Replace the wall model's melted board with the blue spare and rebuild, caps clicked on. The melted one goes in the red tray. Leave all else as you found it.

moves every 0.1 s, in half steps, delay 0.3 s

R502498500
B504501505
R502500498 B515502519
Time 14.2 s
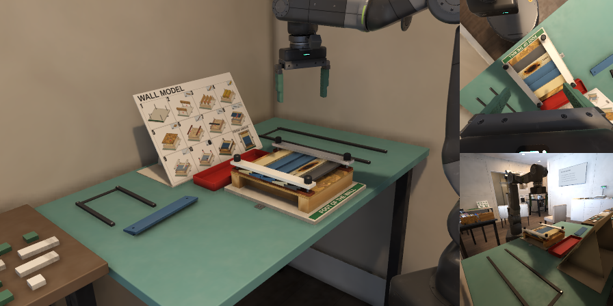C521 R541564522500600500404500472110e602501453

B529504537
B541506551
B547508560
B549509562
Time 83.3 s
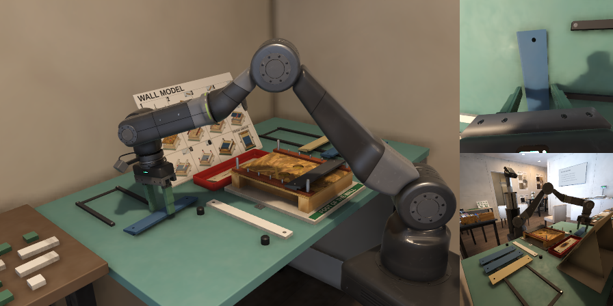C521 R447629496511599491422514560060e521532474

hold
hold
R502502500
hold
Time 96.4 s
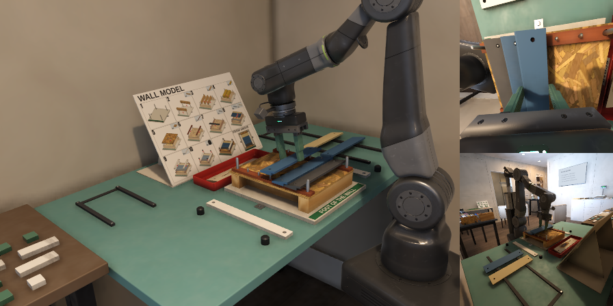C521 R535609528514598487428519567051e579501478

hold
hold
R502500500
hold
R502500500
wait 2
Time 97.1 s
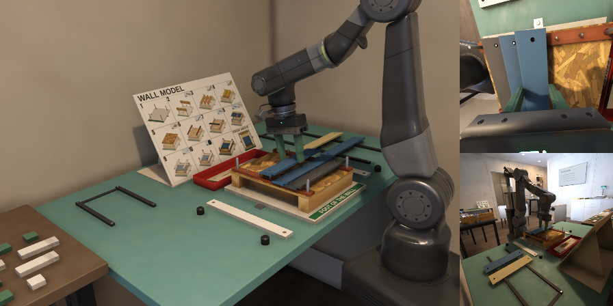C521 R535610528514598487428519567051e579501479

R502502500500498500500
R500504498
R500508498
R500510500
R502514500
R502512500
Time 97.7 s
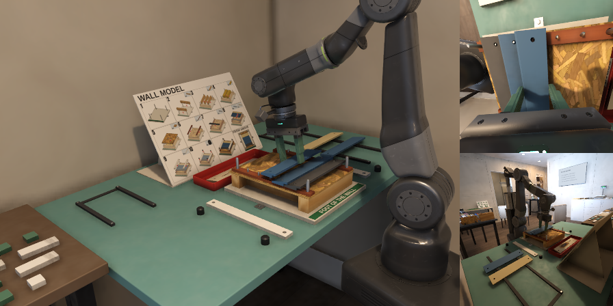C521 R535611528514598487428519566051e578502479

R500508500
hold
hold
R500498500
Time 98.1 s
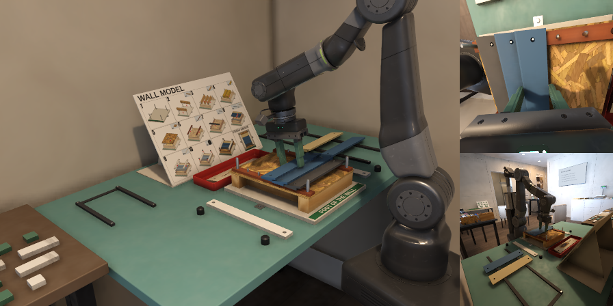C521 R535614528514598487428519566051e577502480

hold
hold
hold
R502500500500500500510
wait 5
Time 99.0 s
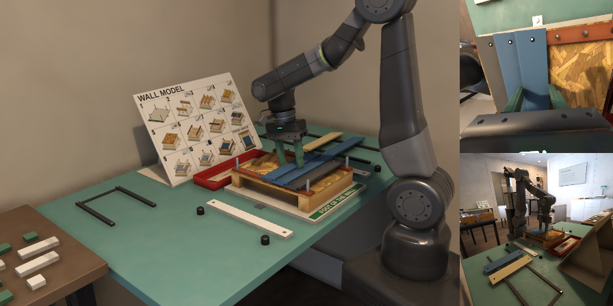C521 R535614528514598487428519566052e577502480

R500494498
R500482498
R504466502
R511452511
R522452528
